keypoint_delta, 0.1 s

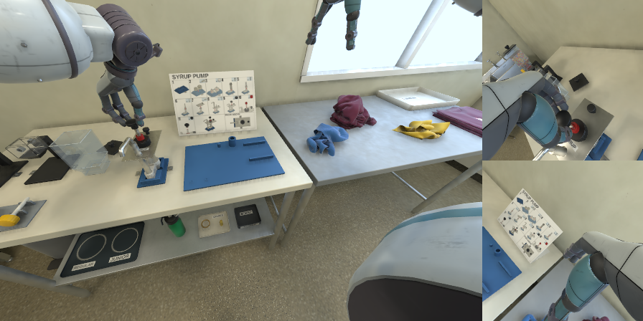R 279 67 631, 0 100 0, -54 0 84, 119, tips 21 -14 152, 30 130 154, 6 130 155. L -361 263 481, 0 100 -1, 98 0 -22, 33, tips 21 -32 153, 33 -85 154, 9 -86 154. Base. Camera 478, 0 68 73, 100 0 0

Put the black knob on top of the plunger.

R500500500t500500500 L500500500505500499496500501t500501500i500499500m500499500 B500500500
